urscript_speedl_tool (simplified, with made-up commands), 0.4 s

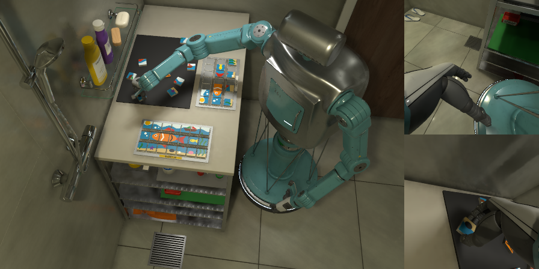R -299 1396 1124, 0 100 0, -55 0 84, 38, tips 15 19 125, 21 73 125, 4 72 126. L 388 1747 739, 4 75 66, 69 -50 52, 96, tips 15 12 123, 21 -106 124, 4 -106 125. Base. Camera 2219, 0 84 54, 100 0 0

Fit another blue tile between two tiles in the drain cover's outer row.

right: speedl(in_tool([0.000, 0.000, -0.008, 0.00, 0.00, 0.00]), a=5)
right: rq_move(200)
right: set_thumb([0.002, 0.027, -0.005])
right: set_index([0.001, -0.020, -0.002])
right: set_middle([0.000, -0.006, -0.003])
left: speedl(in_tool([0.000, 0.000, 0.000, 0.00, 0.00, 0.00]), a=5)
left: rq_move(0)
left: set_thumb([0.000, 0.000, 0.000])
left: set_index([0.000, 0.000, 0.000])
left: set_middle([0.000, 0.000, 0.000])
set_base([0.000, 0.000, 0.000])
